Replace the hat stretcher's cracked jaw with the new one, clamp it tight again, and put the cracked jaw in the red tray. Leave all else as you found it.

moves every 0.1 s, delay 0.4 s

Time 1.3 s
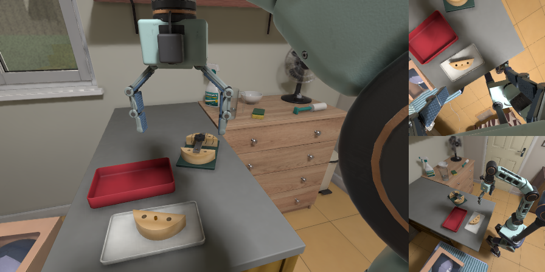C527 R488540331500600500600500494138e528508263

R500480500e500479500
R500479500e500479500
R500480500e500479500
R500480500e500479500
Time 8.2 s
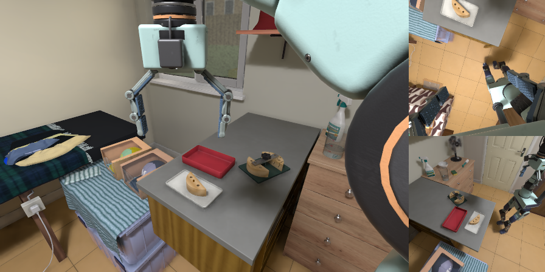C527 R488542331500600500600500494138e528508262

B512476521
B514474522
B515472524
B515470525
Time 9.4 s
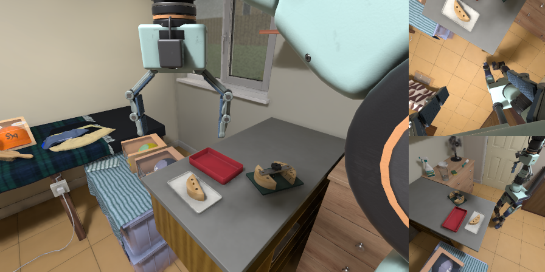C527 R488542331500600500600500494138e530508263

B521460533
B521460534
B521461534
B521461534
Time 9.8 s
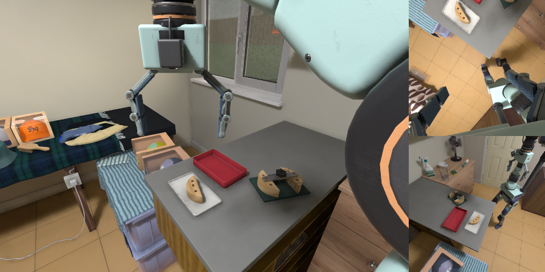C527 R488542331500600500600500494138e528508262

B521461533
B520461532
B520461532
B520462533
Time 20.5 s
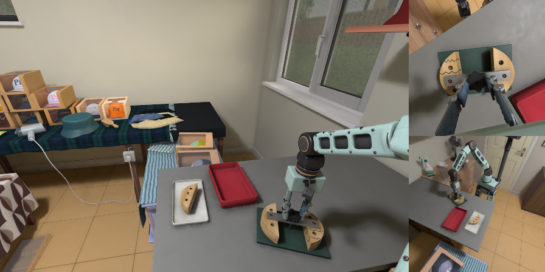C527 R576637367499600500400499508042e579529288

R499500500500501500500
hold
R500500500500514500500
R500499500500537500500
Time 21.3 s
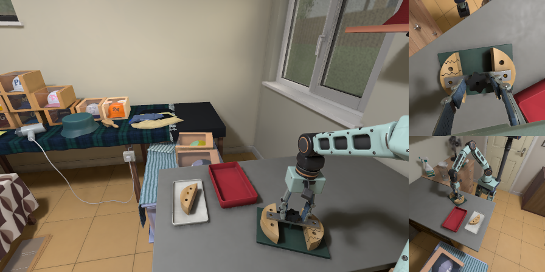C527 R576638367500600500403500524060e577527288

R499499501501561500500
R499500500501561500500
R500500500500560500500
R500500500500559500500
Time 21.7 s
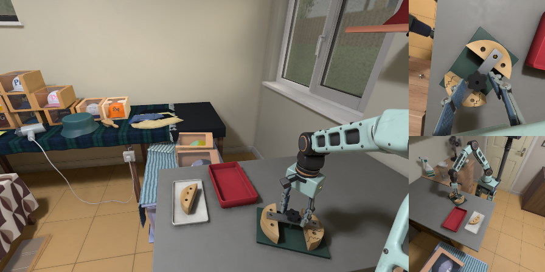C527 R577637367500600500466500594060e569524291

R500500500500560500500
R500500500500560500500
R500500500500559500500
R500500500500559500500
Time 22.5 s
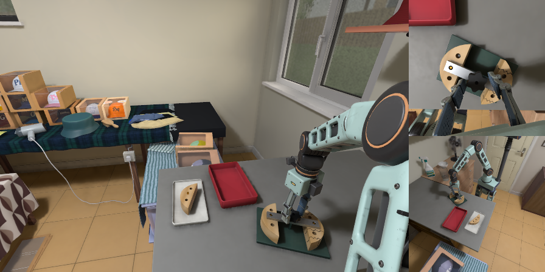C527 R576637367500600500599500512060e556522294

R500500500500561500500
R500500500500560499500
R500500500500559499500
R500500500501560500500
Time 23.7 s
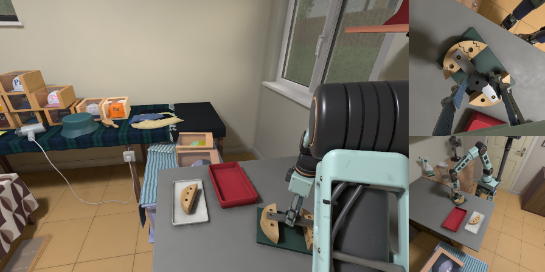C527 R577638367500600500422500438060e541523301

R500500500499506500460
R500500500500500500460
R500500500500499500490
R500500500500500500490
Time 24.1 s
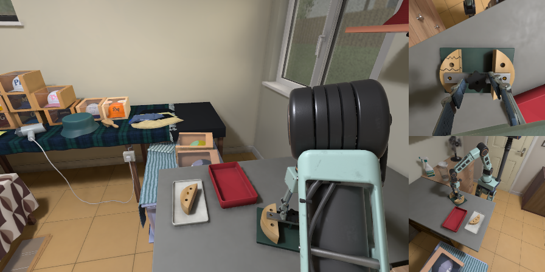C527 R577638367500600500400500508052e536523302

R500500500500486500490
R500500500500463500500
R500500500500446500500e515497493
R500500500500440499500
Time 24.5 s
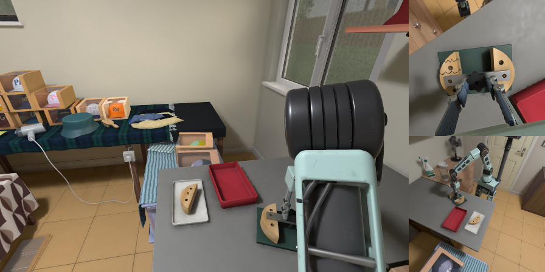C527 R576638367500600500400500509042e536523302

R500500500500440499500
R500500500500440499500
R500500500500440499500
R500500500500440499500
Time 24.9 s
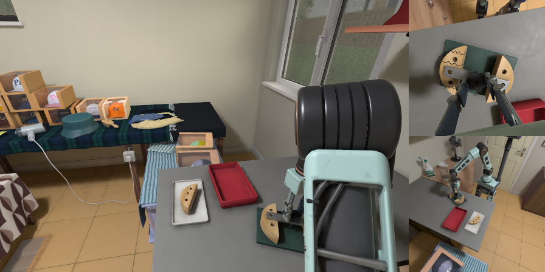C527 R576638367500600500412500453042e541522300

R500500500500439499500
R500500500500439499500
R500500500500440499500
R500500500500440499500
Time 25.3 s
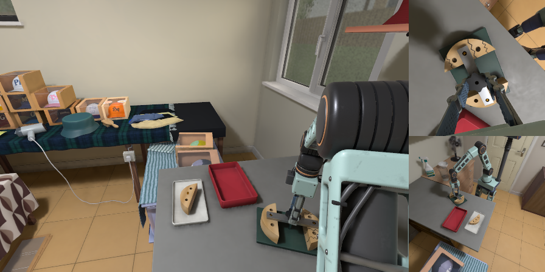C527 R576637367499600500493500400042e547522298

R500500500500440499500
R500500500500440499500
R500500500500440499500e514500494
R500500500500440499500
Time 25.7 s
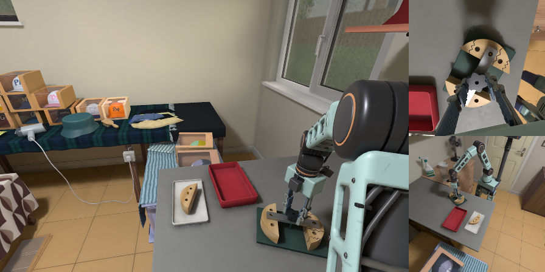C527 R576637367499600500574500433042e552522296

R500500500500440499500
R500500500500440499500
R501500500500439500500
R501500500500440500500
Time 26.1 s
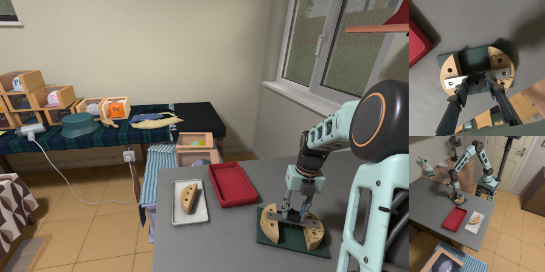C527 R576637367500600500600500504042e558522294

R501500500500440500500
R500500500500440500500
R500500500500440500500
R501500500500439500500
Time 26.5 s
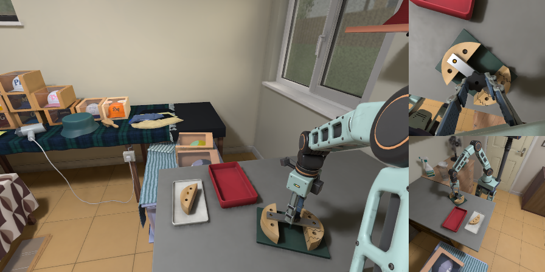C527 R576637367500600500549500587042e563523292

R501500500500439500500
R501500500500440500500e519507495
R500500500499440500500
R500500500499441500500
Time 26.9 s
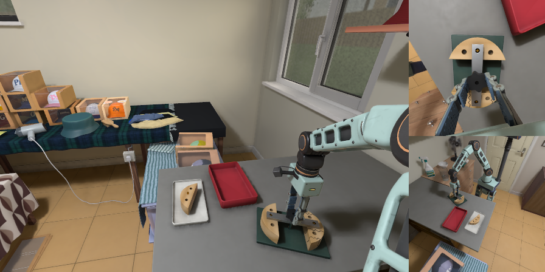C527 R576637367500600500473500596042e569524290

R500500500499454500500e519510496
R501500500499478500500
hold
hold
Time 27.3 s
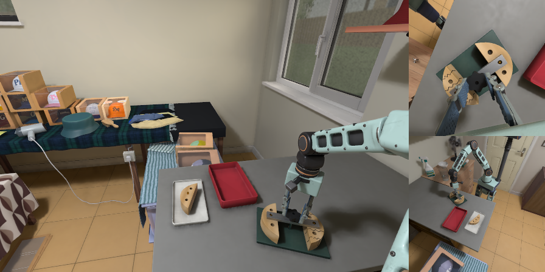C527 R576637367500600501408500539042e577527288

R500500500499500500518
hold
hold
R500500500
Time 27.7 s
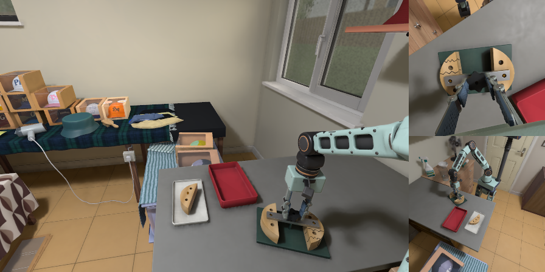C527 R576637367500600501400500509042e580529287

hold
hold
R499500500500504500500
R499500500500525500500
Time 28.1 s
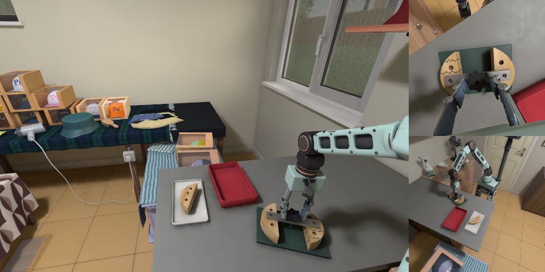C527 R576636367500600500400500509060e580529288

R500500500501547499500
R500500500501557499500
R500500500500561500500
R500500500500561500500
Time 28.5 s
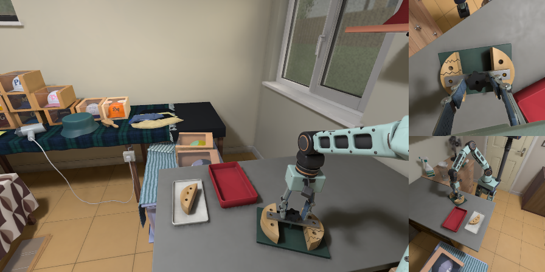C527 R576637367500600500406500533060e578528288

R500500500500559500500
R500499500501560500500
R500499500501560499500
R500500500500560500500
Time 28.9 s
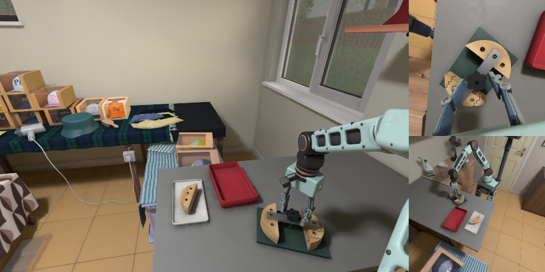C527 R576637367500600500456500590060e571525290

R500500500500560500500
R501500500500559500500
R500500500500559500500
R500500500500560500500
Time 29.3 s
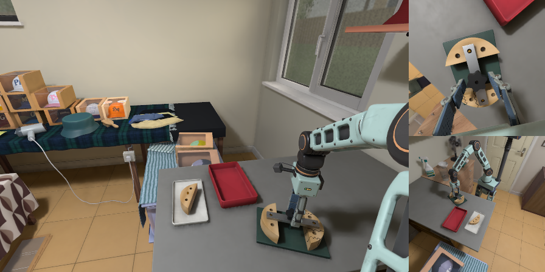C527 R576637367500600500554500584060e564523292

R500500500500560500500
R500500500500561500500e490498503
R500500500500560500500
R500500500500560500500
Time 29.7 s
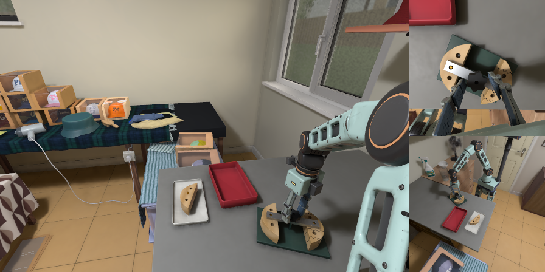C527 R576637367500600500599500512060e558522294

R499500500500559500500
R500500500500559499500
R500500500500559499500
R500500500501560500500
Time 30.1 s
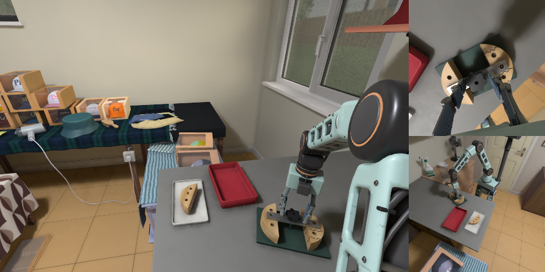C527 R576637367500600500578500437060e553522296

R500500500501560500500
R500500500500561500500
R500500500500561500500
R500500500500560500500
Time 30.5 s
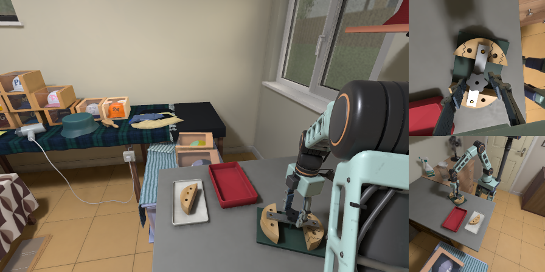C527 R576637367500600500501500400060e548521297

R500501499501559500500
R500501500501560500500e490502503
R500500500500557500460
R500499500500534500460
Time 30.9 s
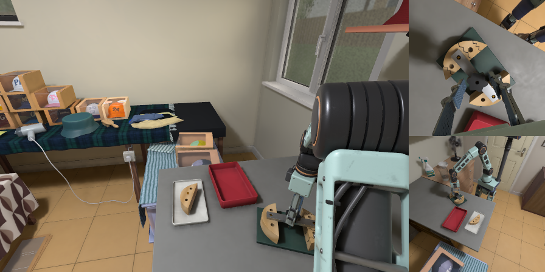C527 R576637367500600500416500446060e542522300

R499500501500512500460
R500500500500502500460
R500500500500500500490
R500500500500499500490
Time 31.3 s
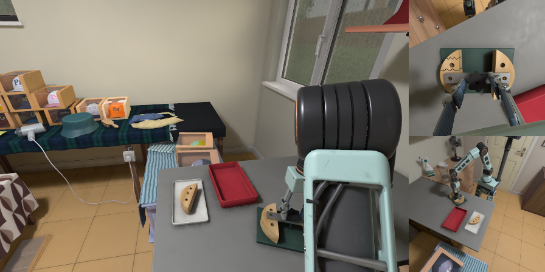C527 R576637367500600500400500508043e538523301

R500500500500495500490
R500500500500475500500
R500500500500453500500
R500500500500442500500
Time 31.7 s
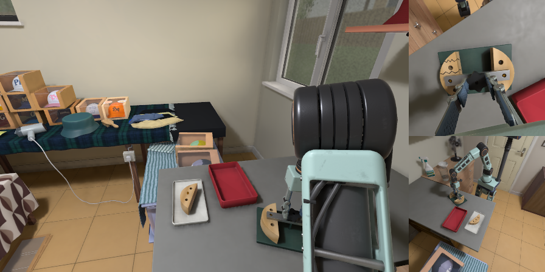C527 R576637367500600500400500509042e538523301

R500500500499441499500
R500500500499440499500
R500500500500440499500
R500500500500439499500
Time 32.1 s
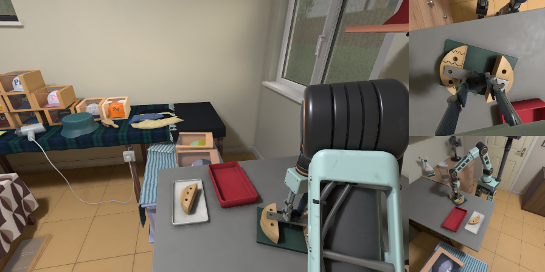C527 R576637367500600500418500443042e541522300

R500500500500440499500
R500500500500440499500
R500500500500440499500
R500500500500440499500e514499495
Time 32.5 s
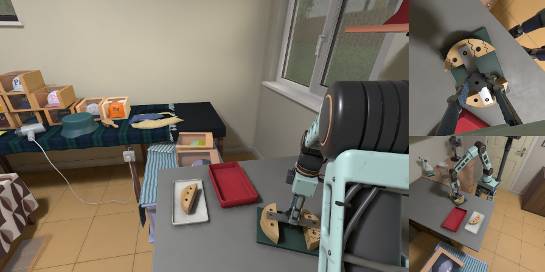C527 R576637367499600500482500402042e547521298

R500500500500440499500
R500500500500440499500
R500500500500439499500
R500500500500440499500
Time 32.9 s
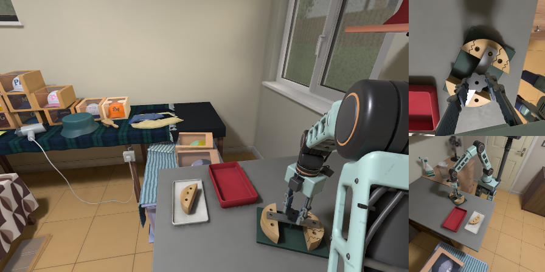C527 R576637367499600500566500425042e552521296

R500500500500440499500
R500500500500439499500
R500500500500439500500
R500500500500440500500
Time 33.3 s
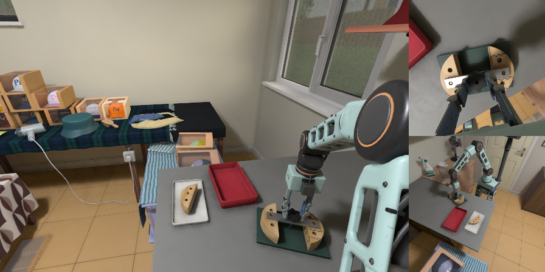C527 R576637367500600500599500515042e557522294

R500500500500439500500
R500500500500440500500
R500500500500440500500e517505494
R500500500500440500500
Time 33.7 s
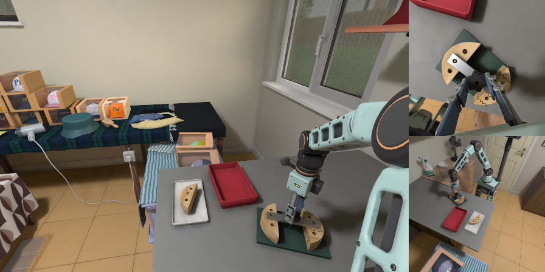C527 R576637367500600500549500587042e563523292

R500500500500440500500
R500499500499440500500
R500498500499440500500
R500498500499440500500
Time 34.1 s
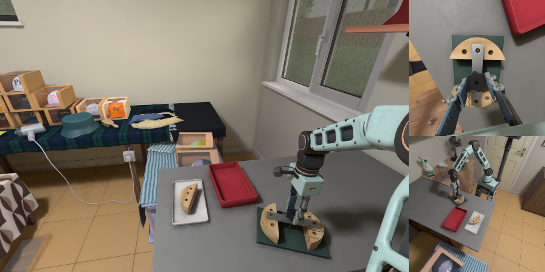C527 R576636367500600500463500593042e569524290

R500497500499443500500e522511495
R500497500499465500500
R500497500499487500500
hold
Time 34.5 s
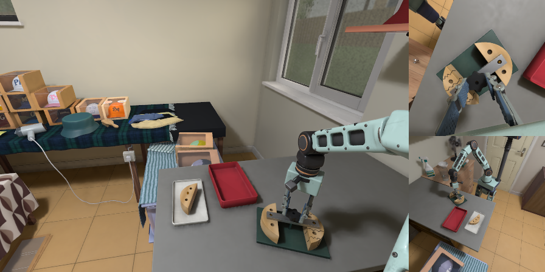C527 R576636367500600501408500539042e576527288

hold
R500498500499501500518
R500500500499504500500
R500501500499524500500
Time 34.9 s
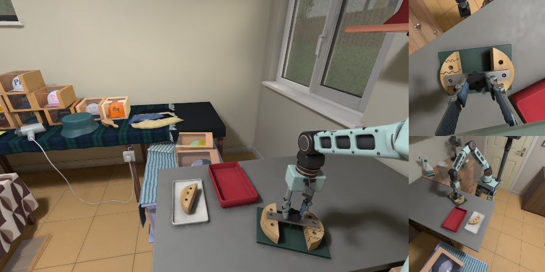C527 R576636367500600501400500508042e581529287

R500502499500546500500
R500500499500557499500
R500500499500559499500
R500500500500559500500
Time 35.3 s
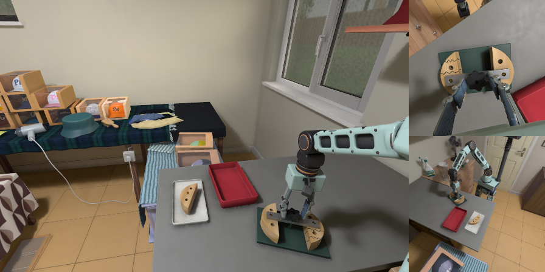C527 R576636367500600500403500523060e579529288

R500500500501559500500
R500500500501559500500
R500500500500559500500
R500500500500558500500
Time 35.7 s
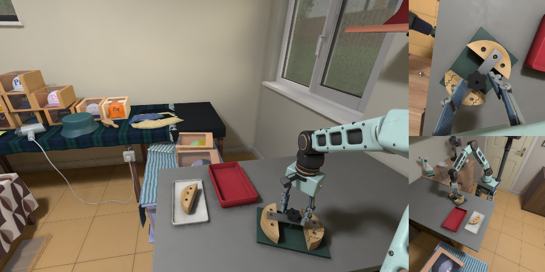C527 R576636367500600500464500593060e571525289

R500500500500558500500e489497504
R500500499500558500500
R501500500500558500500
R500500500500558500500
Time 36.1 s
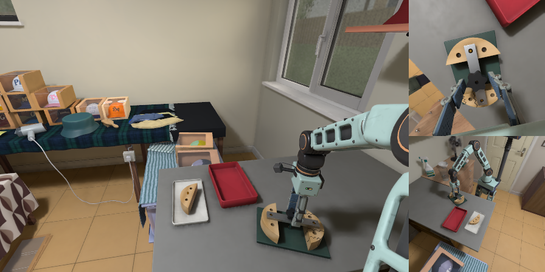C527 R576636367500600500539500592060e565523291

R500500501500559500500
R500500500500559500500
R500500500500558499500
R499500500500558499500
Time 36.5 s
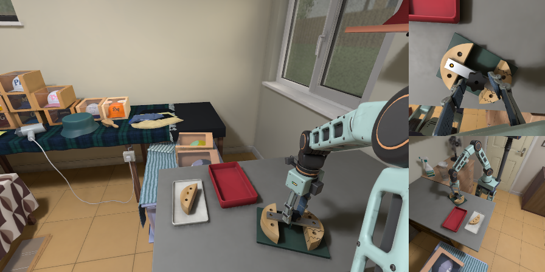C527 R577637367500600500598500518060e560522293

R499500500501557500500
R500500499501548500500
R501500499500536500460
R500500500500520500460
